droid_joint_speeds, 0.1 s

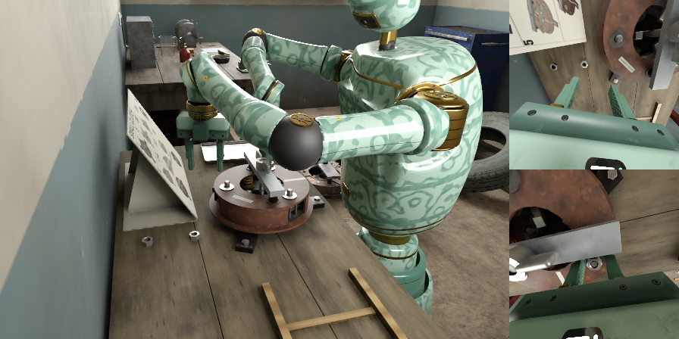R joints 115 27 -108 125 -113 87 -119, 379 -78 112, 1 1 -100, 18 -98 -1, 34. L joints 101 23 -77 86 135 -129 8, 548 105 198, 0 0 -100, -98 18 0, 56. Torso joints 245. Base. Camera 531 915 582, -11 -89 -44, -99 11 2

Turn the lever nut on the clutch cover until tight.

[-0.02, -0.08, 0.06, 0.27, -0.08, 0.03, 0.35, 0.69, 0.00, 0.00, 0.00, 0.00, 0.00, 0.00, 0.00, 0.49, 0.000, 0.000, 0.000, 0.00]
